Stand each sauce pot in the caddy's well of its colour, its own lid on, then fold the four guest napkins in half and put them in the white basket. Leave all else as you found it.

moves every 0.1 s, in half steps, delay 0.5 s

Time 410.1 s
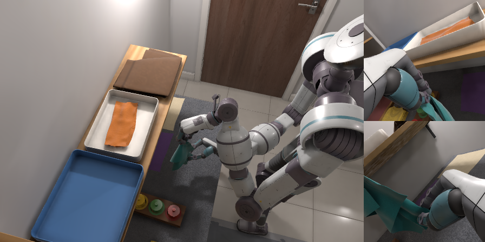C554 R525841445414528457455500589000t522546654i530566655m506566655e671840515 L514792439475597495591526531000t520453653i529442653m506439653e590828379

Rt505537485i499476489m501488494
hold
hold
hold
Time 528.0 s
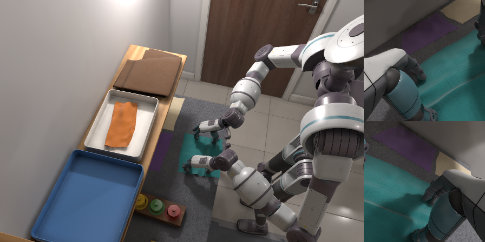C554 R548871489498600497405499531073t522511653i530605654m505605654e632802583 L538872441500600506598501479078t523491653i530395654m506390654e643832350

hold
hold
R502498500t500501500i500499500 L502498500t500498500i500501500m500501500
R504484498498496496500t500505500i500495500m500496500 L506482499498500496500t500493500i500505500m500505500
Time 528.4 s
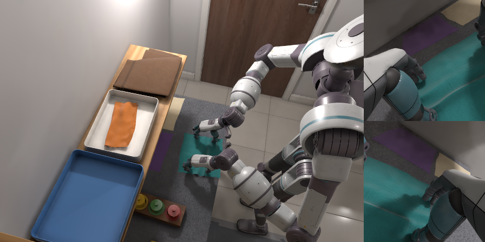C554 R548869489498600498405499530073t522511653i530605654m505606654e632801583 L538869441500600506598502479076t522490653i530396654m505391654e642832350

R508468497497492494500t500508500i500492500m500493500 L508468499499500494500t500489500i500509500m500508500
R509464495497492492500t500510500i500490500m500490500 L508464501499500492500t500488500i500510500m500510500
R513472495499494490500t500511500i500489500m500489500e487482511 L512472499497500490500t500488500i500511500m500511500
R509480495499494492500t500510500i500489500m500489500e487486509 L510480499497500492500t500489500i500511500m500511500
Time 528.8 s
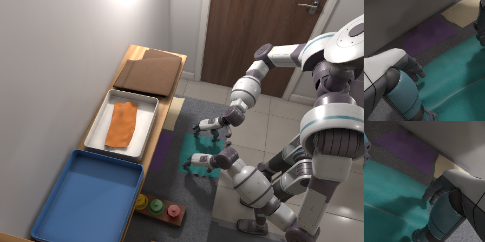C554 R547867489498600498404499530074t522511653i530605654m506606654e631801583 L538867441500600506598502479089t521497653i530387654m505387654e642832350

R504488496498496496500t500509500i500489500m500489500e493492505 L506488499499500494500t500491500i500511500m500511500
R504496498t500509500i500490500m500489500 Lt500492500i500511500m500511500
Rt500509500i500496500m500495500 Lt500492500i500511500m500511500
Rt500502500i500497500m500496500 Lt500492500i500510500m500511500
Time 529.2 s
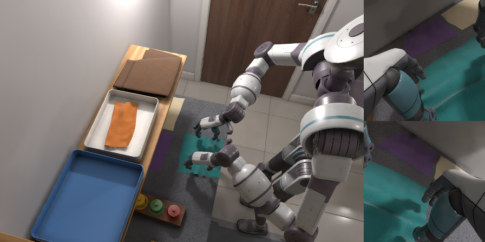C554 R549862488502600496403503525060t522518653i530597654m506599655e631799585 L539862441503600505598498479071t522487653i530396654m505395654e640832351

R500502498t500503500m500498500 Lt500492500i500504500m500504500
Ri500498500 Lt500498500i500503500m500504500
Rt500508498i500494499m500497499 Lt500498500
Rt500501500i500499500m500499500 Lm500501500
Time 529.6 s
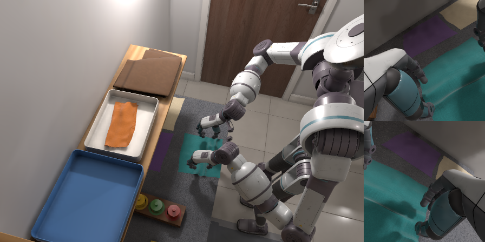C554 R551859488505600495403506523034t522530653i530583654m506585655e629797587 L541859441508600504598493479045t522475653i530410654m505409654e638832351

Ri500501500 Lt500492498i500506498m500502499
R500502500 L502502500500500502500t500498500i500501500m500500501
R498506500500500502500m500501500 L502506500t500497500i500502500m500501500
R496514500501498506500 L502514500501498506500t500493498i500504499m500503499
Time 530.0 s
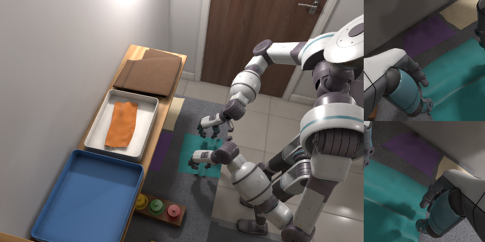C554 R551859488506600495403507523026t522534653i530581654m506581655e629797586 L541859441508600504597493479028t522466653i530418654m505418654e638832351

R494522501503498508500 L500524500501498510500t500502501i500499501m501500500
R494532501503498508500 L502534502501498510500t500503501i500497501m500499501e525498493
R496536500501498508500 L500538502501498508500m500498501
R498538500 L500540500
